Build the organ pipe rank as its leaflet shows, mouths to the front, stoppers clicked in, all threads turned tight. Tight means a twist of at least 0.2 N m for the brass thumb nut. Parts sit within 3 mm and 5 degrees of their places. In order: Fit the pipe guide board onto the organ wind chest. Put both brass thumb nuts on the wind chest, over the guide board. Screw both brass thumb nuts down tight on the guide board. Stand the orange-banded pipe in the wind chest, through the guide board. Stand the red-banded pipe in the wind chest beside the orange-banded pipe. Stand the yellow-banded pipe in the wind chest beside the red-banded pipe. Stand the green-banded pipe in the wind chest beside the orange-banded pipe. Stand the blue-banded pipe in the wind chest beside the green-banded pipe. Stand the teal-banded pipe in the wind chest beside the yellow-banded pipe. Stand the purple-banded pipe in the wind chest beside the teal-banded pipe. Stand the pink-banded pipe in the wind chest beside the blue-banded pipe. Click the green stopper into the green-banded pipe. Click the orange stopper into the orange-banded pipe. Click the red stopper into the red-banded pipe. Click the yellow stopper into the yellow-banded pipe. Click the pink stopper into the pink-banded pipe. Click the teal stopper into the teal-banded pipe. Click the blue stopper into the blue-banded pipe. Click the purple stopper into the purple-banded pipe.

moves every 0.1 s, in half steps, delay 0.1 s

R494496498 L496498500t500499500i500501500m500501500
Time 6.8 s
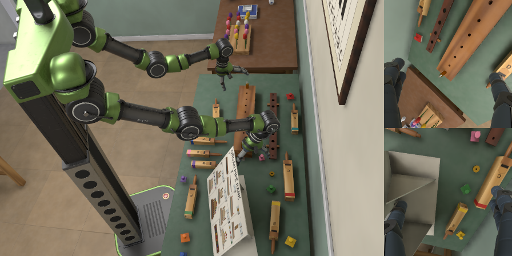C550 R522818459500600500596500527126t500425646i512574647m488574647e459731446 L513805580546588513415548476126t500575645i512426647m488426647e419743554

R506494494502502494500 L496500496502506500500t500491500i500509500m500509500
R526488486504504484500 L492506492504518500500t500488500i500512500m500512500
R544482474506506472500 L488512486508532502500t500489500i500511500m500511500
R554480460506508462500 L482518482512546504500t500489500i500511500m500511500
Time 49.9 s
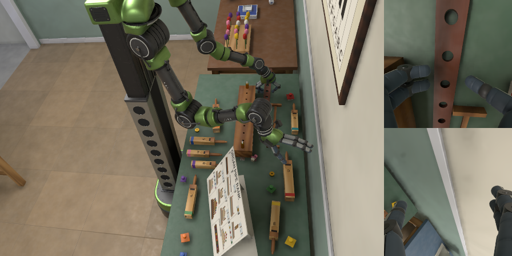C550 R559770427573555459551416479126t500425646i512574647m488574647e458759485 L564870615500600500598500480047t500533630i512469630m488468630e480759611

L498520500
L498516500
L496512501
L496508501
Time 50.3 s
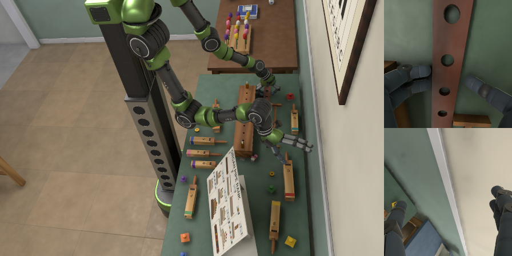C550 R559770427573555459551416479126t500425646i512574647m488574647e458759485 L564874615500600500598500479047t500533630i512469630m488468630e486757611

L496504501t500501500
hold
Lt500496500i500504500m500504500
Lt500496501i500505500m500510500
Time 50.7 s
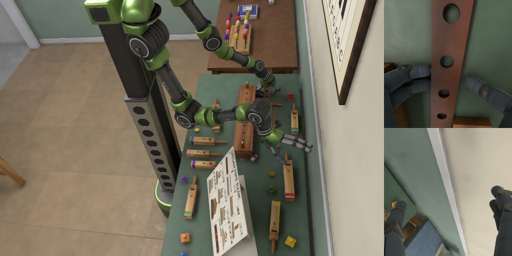C550 R559770427573555459551416479126t500425646i512574647m488574647e458759485 L564874615501600500598499479047t500532629i512469630m488468630e487756612

Lm500505500
Lt500496501i500498500m500501500
Lt500496500m500497500
Lt500495500
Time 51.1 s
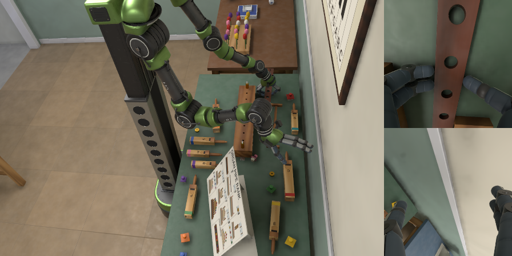C550 R559770427573555459551416479126t500425646i512574647m488574647e458759485 L565874615501600500598499479039t500529629i512472630m488473631e487756612

Lt500498499i500503499m500503499
Lt500494497i500508498m500508498
Lt500489495i500512497m500511497
Lt500487494i500510497m500511496
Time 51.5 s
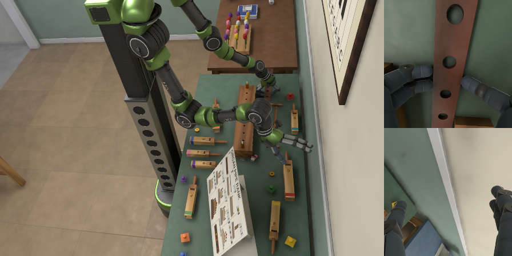C550 R559770427573555459551416479126t500425646i512574647m488574647e458759485 L564875615501600500598499480036t500526628i512473629m488474630e487756612

Li500509498m500511497
L496494501
L496486501i500509497
L496478501m500511496
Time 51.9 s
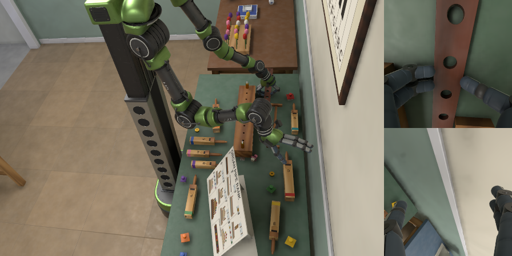C550 R559770427573555459551416479126t500425646i512574647m488574647e458759485 L564874615500600500598500479030t500522626i512476630m488476630e486757611

L496476499t500490496i500509497m500511496
L500472500
L502472500t500488495
L514478498
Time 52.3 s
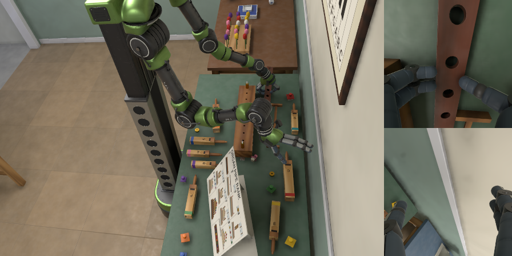C550 R559770427573555459551416479126t500425646i512574647m488574647e458759485 L564871615500600500598500479029t500524627i512477629m488477630e482758611

L523486494t500487494m500509497
L531494493
L530500495
L522500497
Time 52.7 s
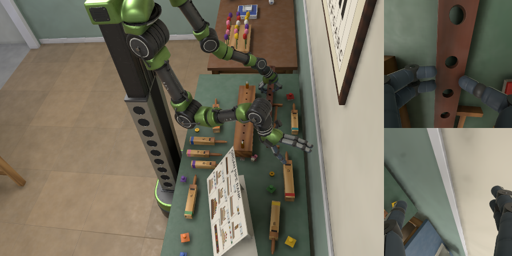C550 R559770427573555459551416479126t500425646i512574647m488574647e458759485 L569869614500600500598500480029t500523628i512477629m488477630e486757611

hold
hold
hold
hold
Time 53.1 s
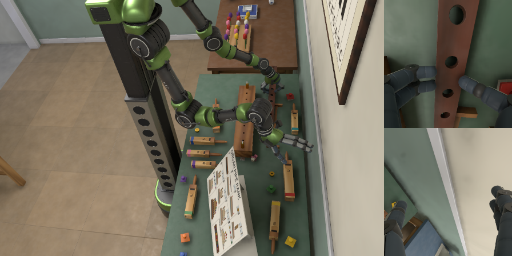C550 R559770427573555459551416479126t500425646i512574647m488574647e458759485 L570869614500600500598500480029t500523628i512477629m488477630e488756611

hold
L500502500
L502504500t500487492i500507498m500509497
L502508500
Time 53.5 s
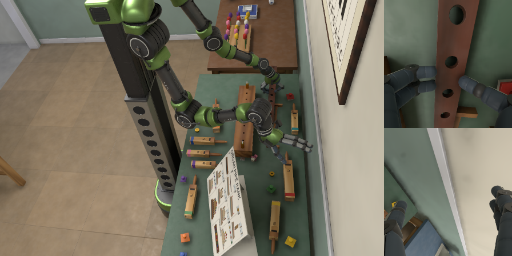C550 R559770427573555459551416479126t500425646i512574647m488574647e458759485 L570869614500600500598500480029t500523628i512477629m488477630e488756611

L502510500
L500510500
L500508500t500490495i500506498m500507498
Lt500497499i500503499m500503499
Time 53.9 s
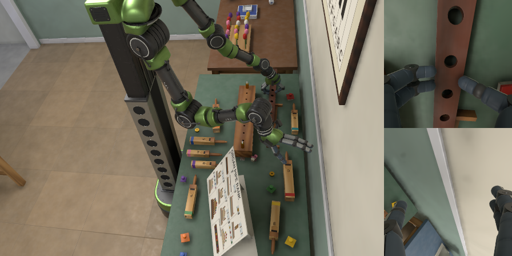C550 R559770427573555459551416479126t500425646i512574647m488574647e458759485 L571871614500600500598500479030t500522627i512476630m488476630e492754611

Lt500502501i500500499m500501500
Lt500503501i500499500m500499500
Lt500505501i500498499m500498499
Lt500506502i500497500m500496500
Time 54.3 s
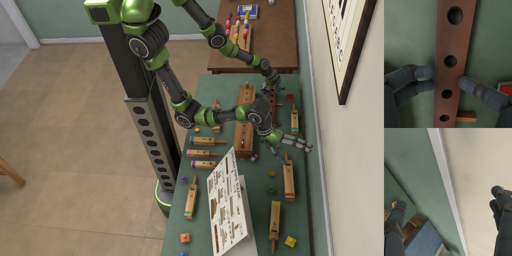C550 R559770427573555459551416479126t500425646i512574647m488574647e458759485 L571871614501600500598499480032t500523626i512474630m488474631e494753612

Lt500511504i500494500m500493500
Lt500511504
Lt500508503m500497500
Lt500502500
